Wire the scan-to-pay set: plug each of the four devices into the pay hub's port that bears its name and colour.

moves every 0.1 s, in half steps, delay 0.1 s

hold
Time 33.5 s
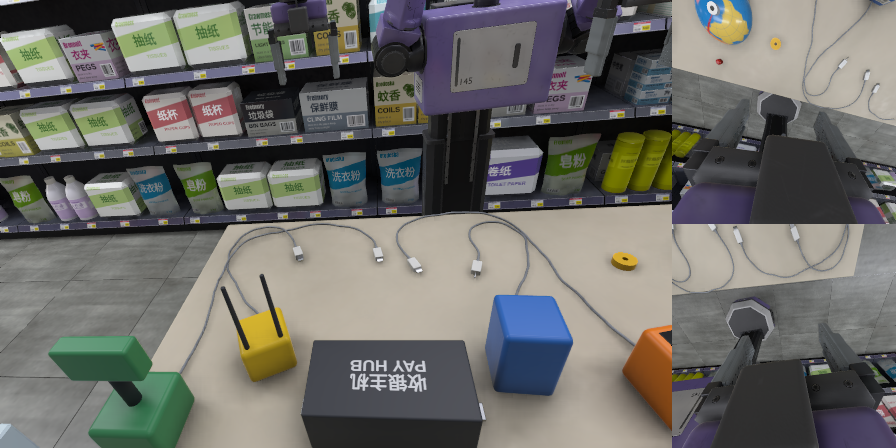C535 R477544435500600500400500499094e542485488 L596544389500600500400500500094e635503462

Re493496508
Re481488520
Re474484528
hold
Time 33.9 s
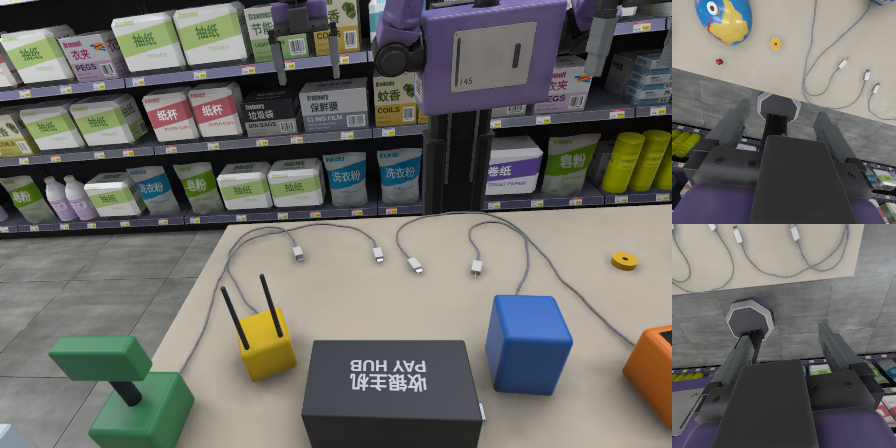C535 R477544435500600500400500500094e541485489 L596544389500600500400500500094e635503462

hold
hold
hold
B501500503
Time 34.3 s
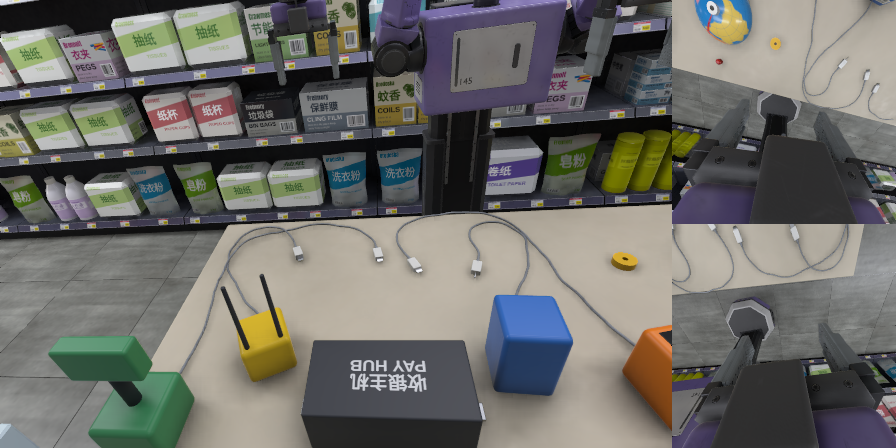C535 R477544435500600500400500499094e539483492 L596544389500600500400500500094e635503462

B505500513
B512500530
R503500496 L504500498 B519501549
L508504494 B525501563
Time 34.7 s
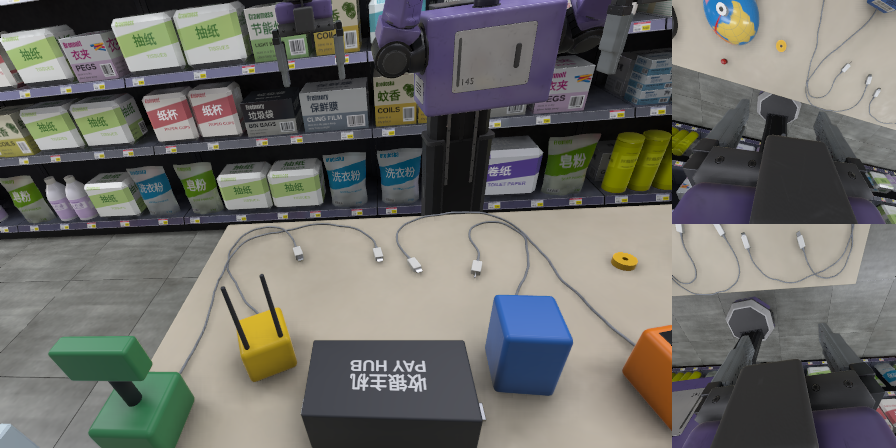C535 R481544428500600499400500495094e540483488 L603543387500600500400500495094e637503462

R509500491 L510504493 B528502571
B529502572
R503498501 B527502569
B523501558
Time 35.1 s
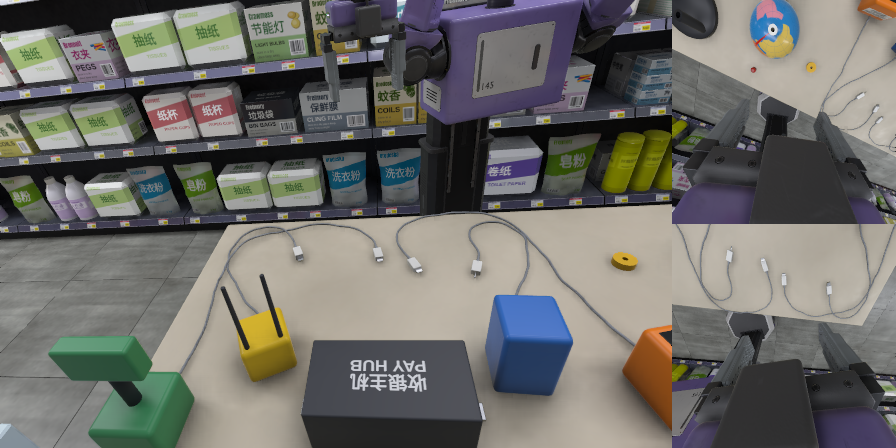C535 R506544397500600500403500475094e550483470 L633544381500600500403500476094e650503462

B518501544
R495500504 B511500526
L495498503
R492500506 L492498502
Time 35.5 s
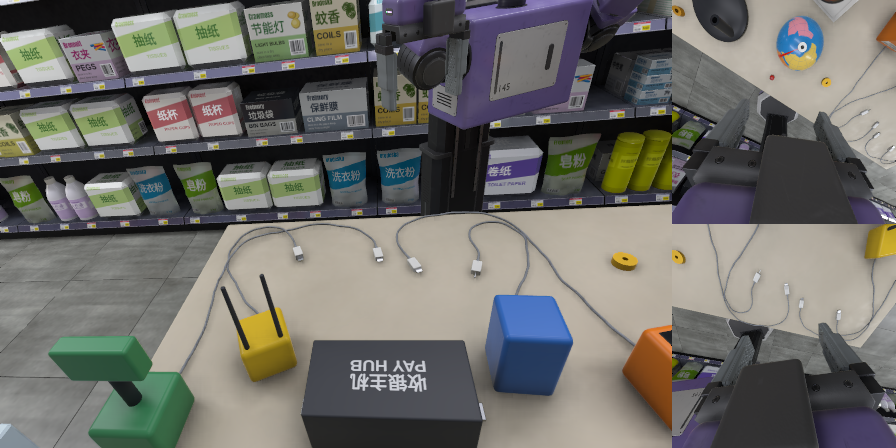C535 R522544383500600500406500465094e559483458 L650544381500600500406500465094e659503463

hold
L496498502
hold
hold
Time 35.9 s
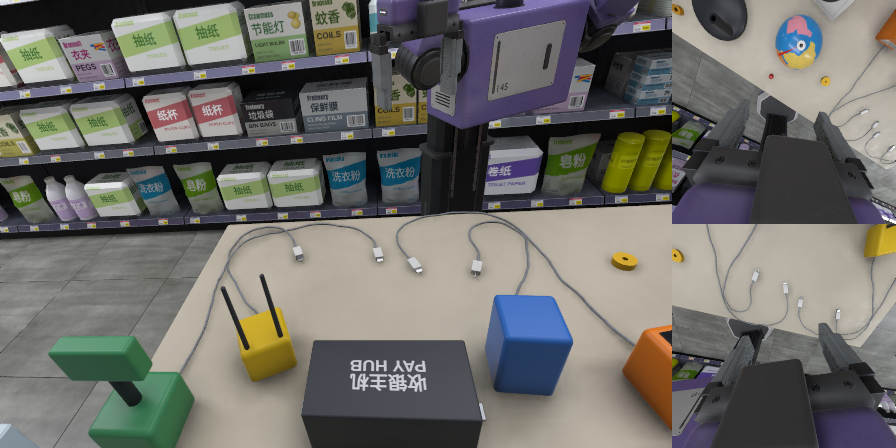C535 R520544384500600500406500465094e559483458 L648543381500600500406500466094e659503463

R492508502
R478520506497500499500
R454542511495502498500
R435560513492502497460
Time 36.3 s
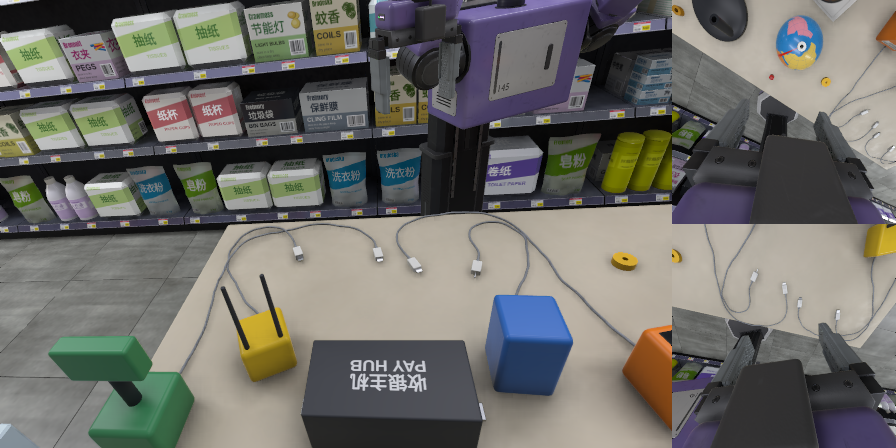C535 R518546384500600499406500465094e559483458 L649544381500600500406500466094e659503463

R419576517492502497460e470498479
R411586518492502497460e475504463
R405590519492502497474e481512447
R403592520490504498500e479518437
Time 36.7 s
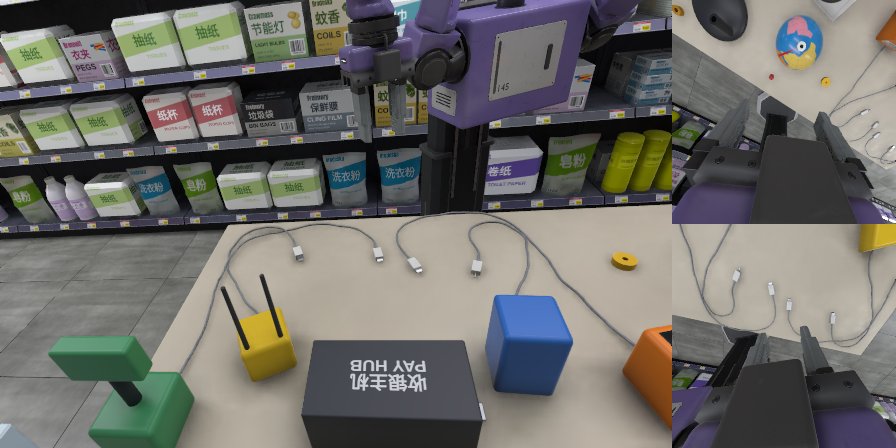C535 R505559387503600494406501466031e554483455 L648544381500600500406500466094e659503463

R403592520490504498500e470522432 L500500500
R403592520490504498500e452520437
R403590520490502498500e430518447
R401590521488502499500e411516458
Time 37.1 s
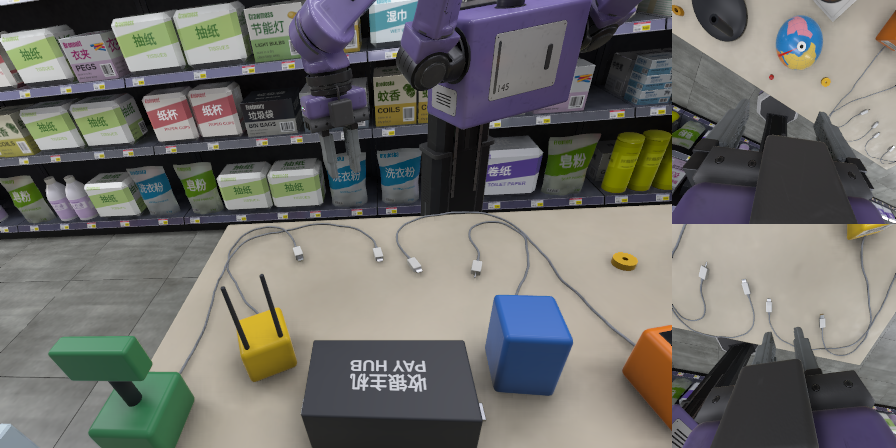C535 R488575390505599489405501468029e548486444 L649544381500600500406500465094e659503463

R403594520490502498500
R408596520491502500500
R417602518493502499500
R429602514494502501500
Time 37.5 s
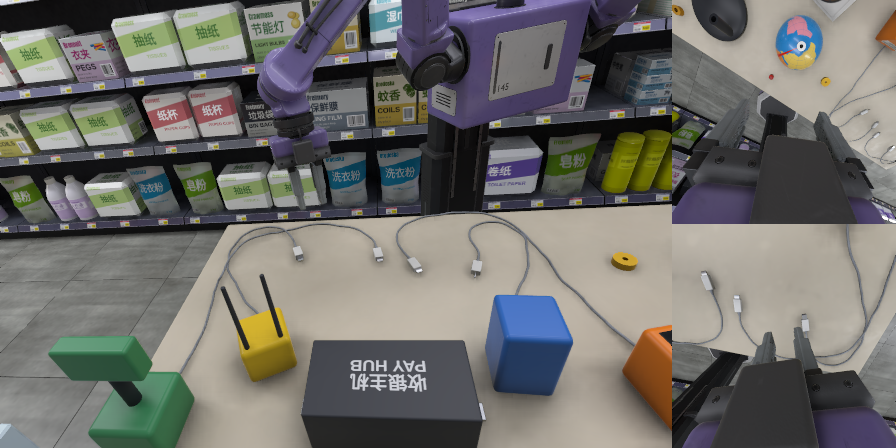C535 R472592394506598483405501469029e531489437 L648544381500600500406500466094e659503463

R445592511e423542473
R461574508
R478548504
R490526503
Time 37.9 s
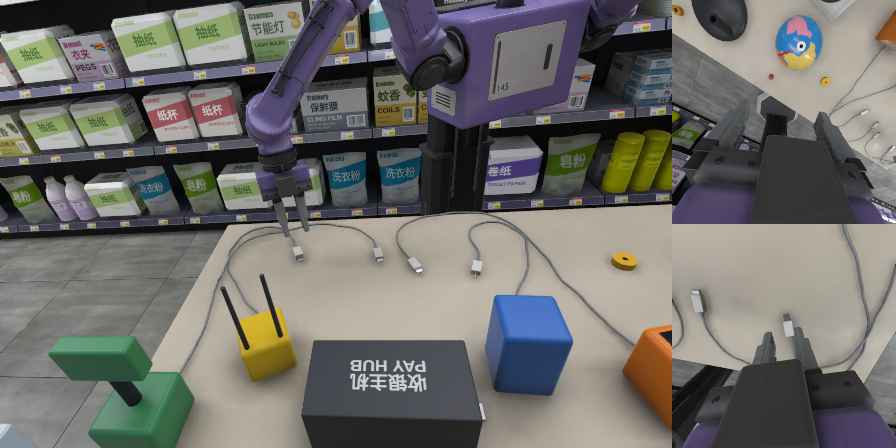C535 R462607396506598482405500470029e517496432 L648544381500600500406500466094e659503463

R496510502
R501504502
R500502500
hold
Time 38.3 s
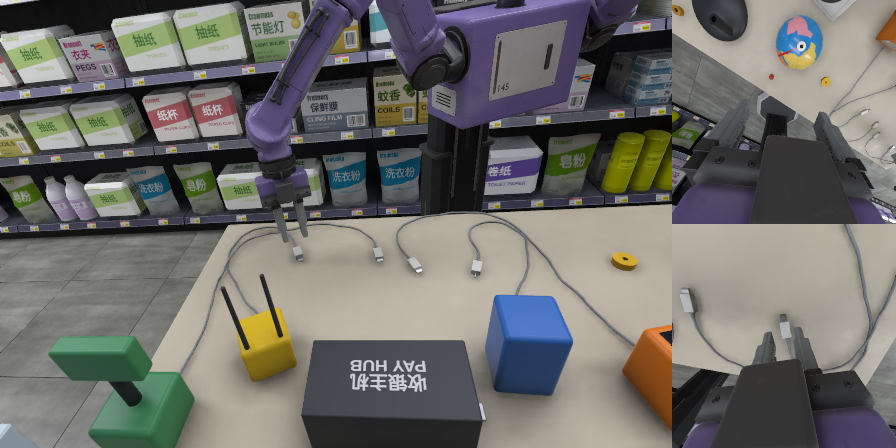C535 R462610396506598481405500470029e514498432 L648544381500600500406500465094e659503463

hold
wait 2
R500512500
R498528501
R499548503
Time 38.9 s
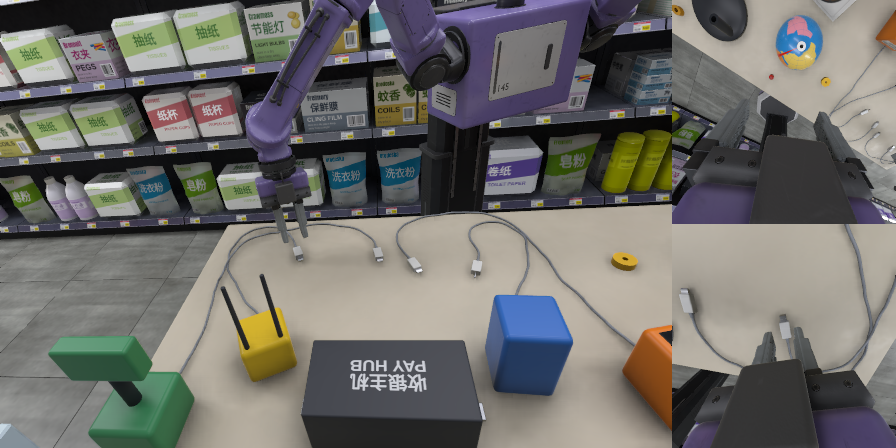C535 R461610396506598481405500470029e514498431 L648544381500600500406500466094e659503463

R497556504
R499548503
R498532501
R500514500
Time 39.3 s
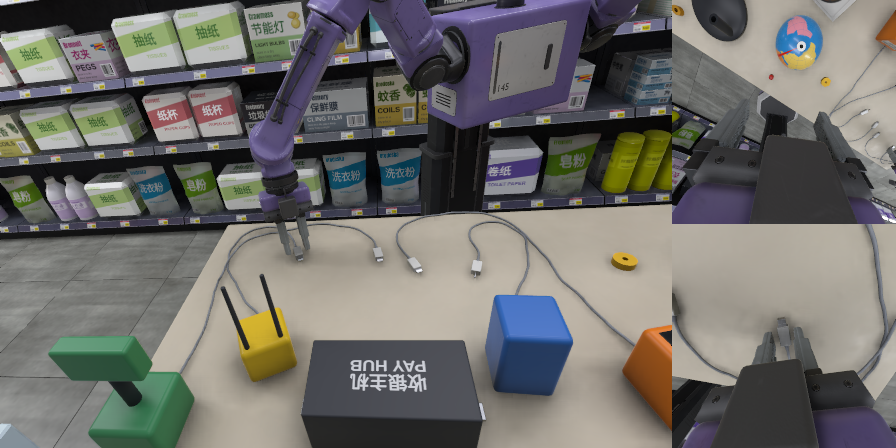C535 R461619396506598481405500470029e509502430 L648544381500600500406500466094e659503463

hold
hold
R501500502499500498471
hold
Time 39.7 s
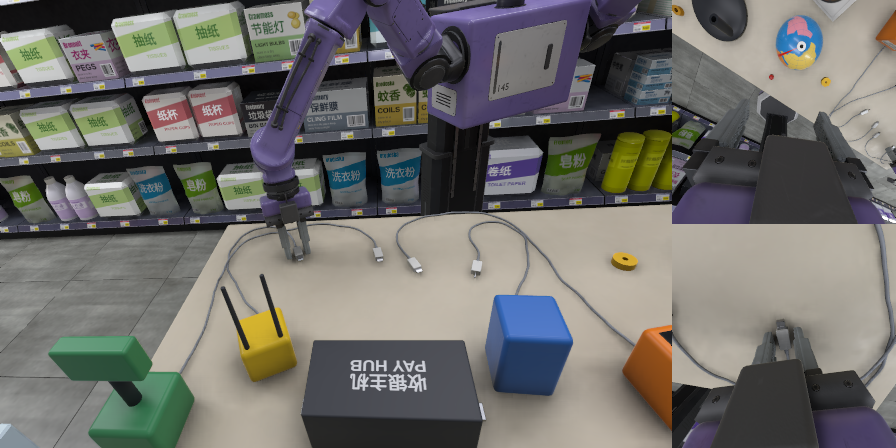C535 R461621396506598481405500470029e508503430 L648544381500600500406500465094e659503463

hold
R500500500
hold
hold
R505488496
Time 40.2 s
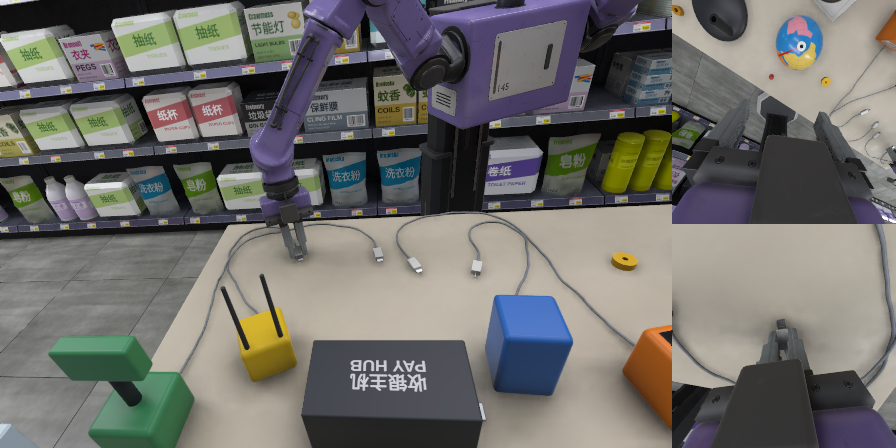C535 R461621396506598481405500470015e507503430 L648544381500600500406500465094e659503463

R512476488
R530456470500502500500e548480493
R548446452500504500500
R571456430500510500500
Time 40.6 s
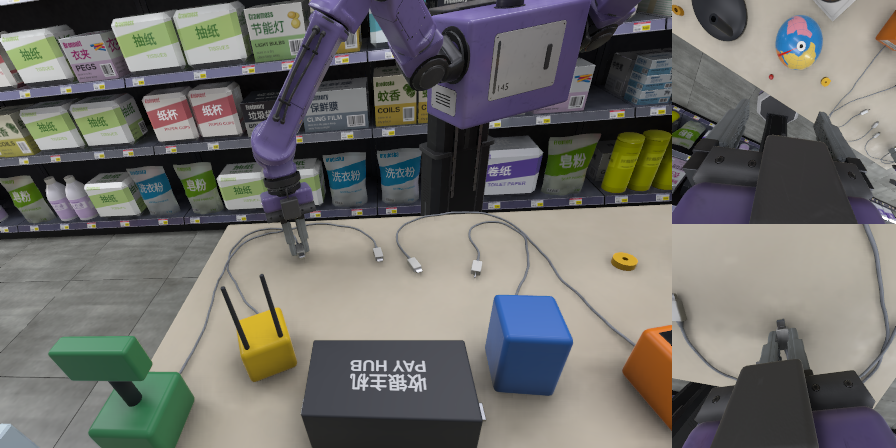C535 R464616393506598481404500471015e510501430 L648544381500600500406500466094e659503463

R586476416500516500500
R595494407500518500500
R597500407500520500500e580514464
R599502406500520500500e583520464
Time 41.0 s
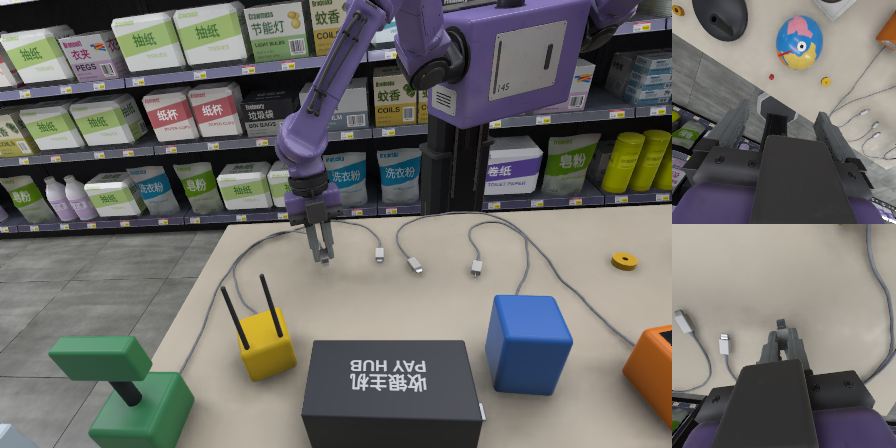C535 R478612379504598481402500479015e524499426 L648544381500600500406500465094e659503463

R599502406500520500500e582524467
R599500406499520498500e577528472
R599500406499520498500
R599500406499520498500
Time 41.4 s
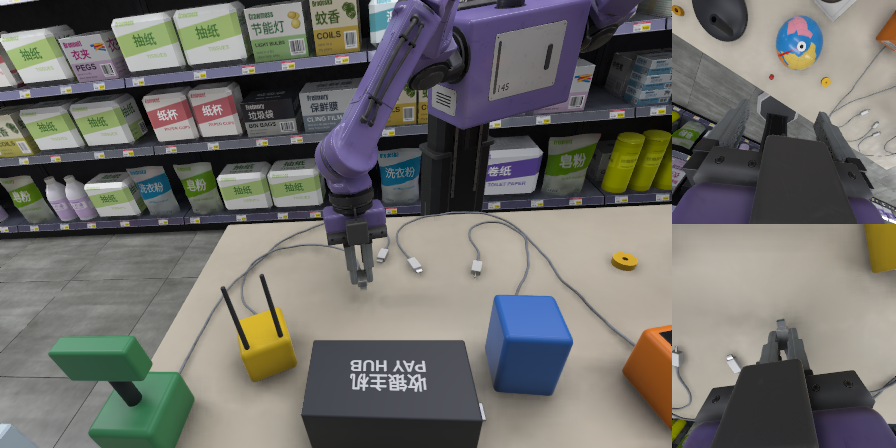C535 R495612362502598481400500492015e538504420 L648544381500600500406500465094e659503463

R597502407498520501500
R594502406498520501500
R586502407498518501500e553552477
R563502414499514498500e532554474
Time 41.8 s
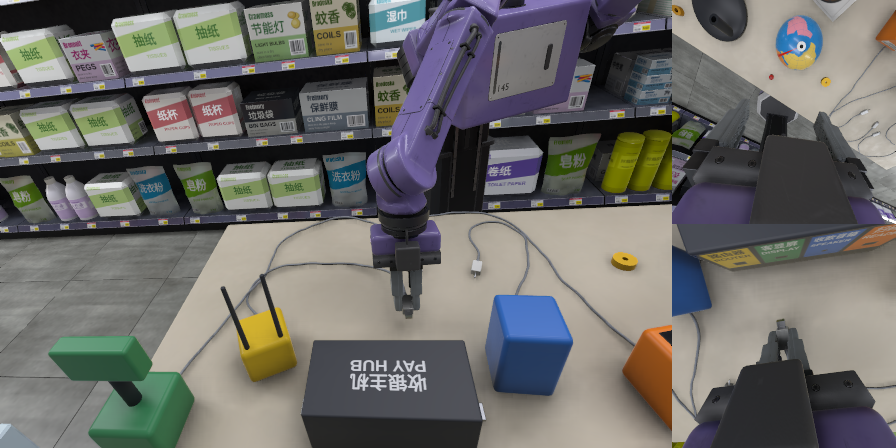C535 R512612346499598480400500504015e550510415 L648544381500600500406500466094e659503463

R535504425
R511504448
R500502469
R498500486
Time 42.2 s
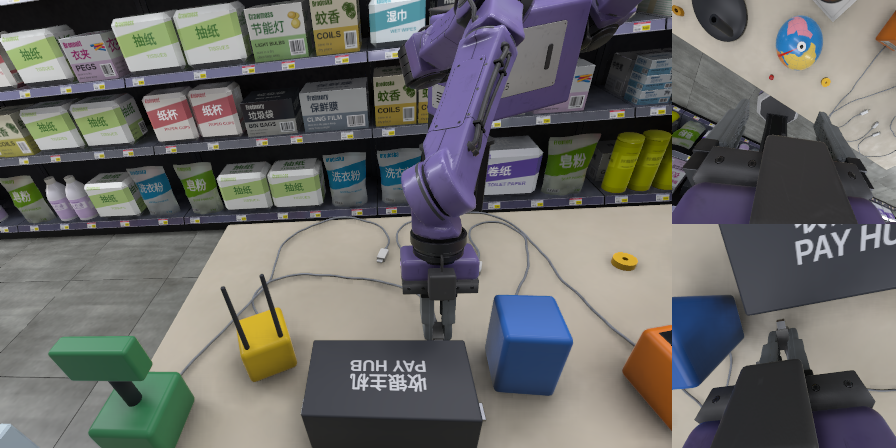C535 R519613334499598481400500508015e553519411 L648544381500600500406500465094e659503463

hold
hold
hold
hold
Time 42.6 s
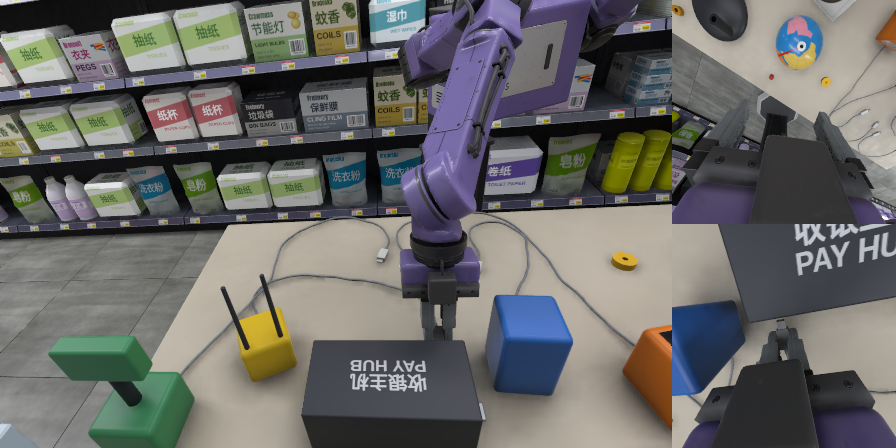C535 R519613333499598480400501509015e552521410 L649544381500600500406500465094e659503463

hold
R498498496
R499498494
R499500489501500502500
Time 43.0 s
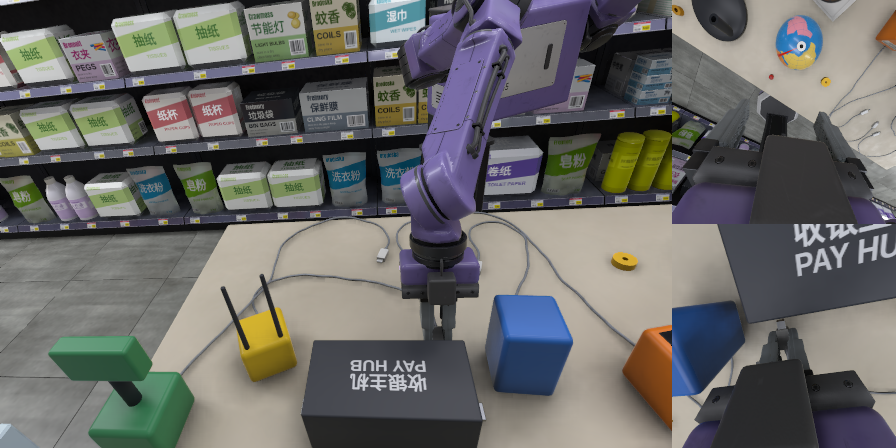C535 R518613332499598480400501509015e552521410 L648544381500600500406500466094e659503463

R497500490
R497500490
R499498489
R500500487497500499500
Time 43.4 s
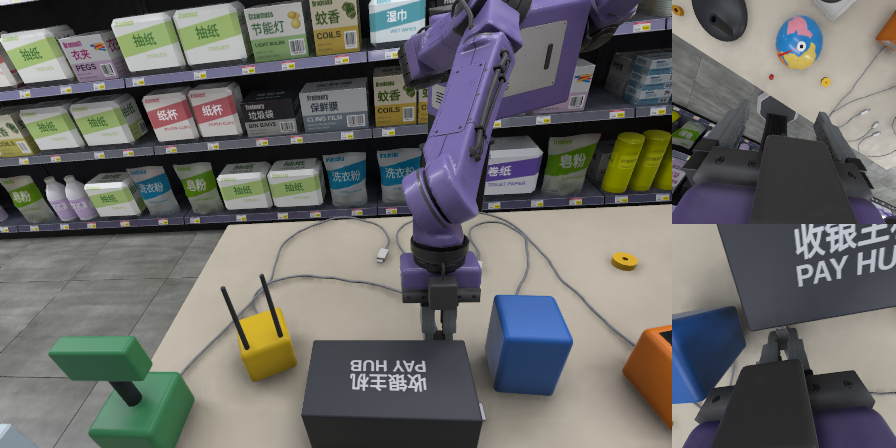C535 R518613330498598481400500509015e552522409 L648544381500600500406500466094e659503463

R499500485
R498500483496500500500
R499500479
R499500474
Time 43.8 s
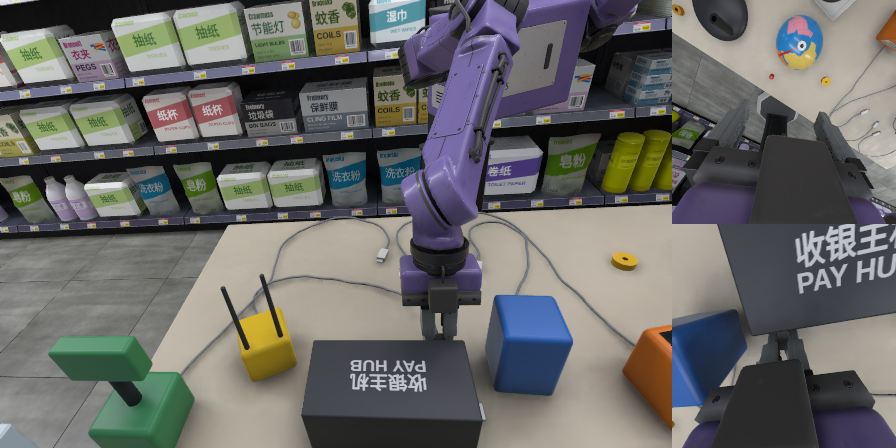C535 R518613329498598480400500508015e551523408 L648543381500600500406500466094e659503463

R499500474
R496500469
R497500466492502502500
R496500464
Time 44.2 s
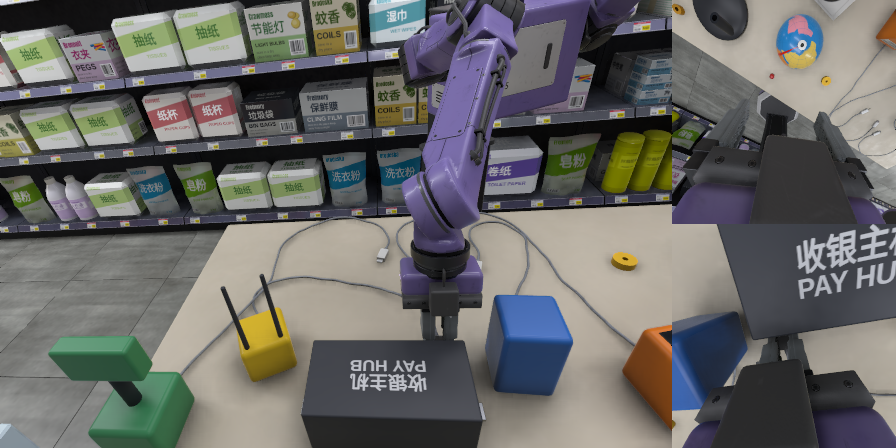C535 R518613328499598482400500508015e549525407 L649543382500600499406500466094e659503463

R497500470
R498500481494500501500
R499500489496500500500
R500500496498500501500
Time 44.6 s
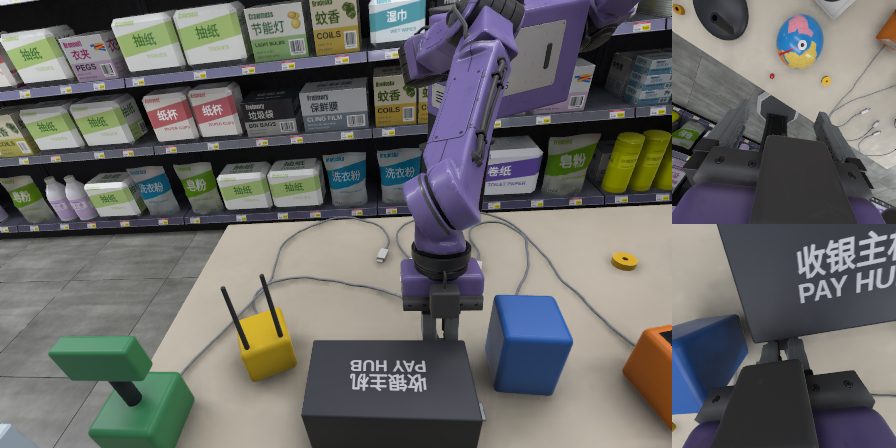C535 R518613327498598481400500509015e549526407 L649543382500600500406500466094e659503463

R500500500500500500500
R501500502
hold
hold
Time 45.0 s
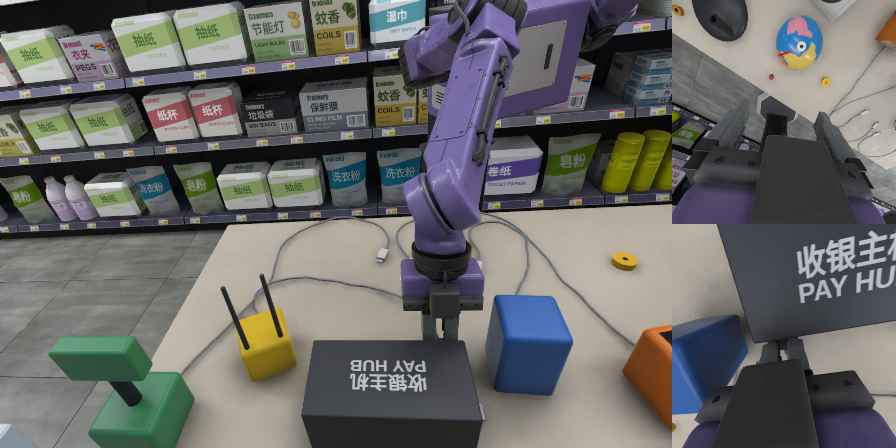C535 R518613327498598481400500509015e550524408 L648544381500600500406500465094e659503463

hold
R503500501500500500514
hold
hold
hold
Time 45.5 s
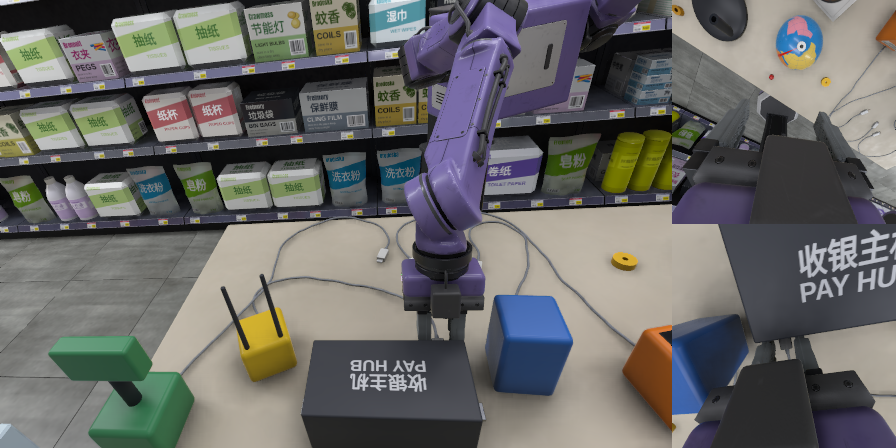C535 R518613327498598481400500509029e550524408 L648544381500600500406500465094e659503463

hold
hold
hold
hold
R499486503
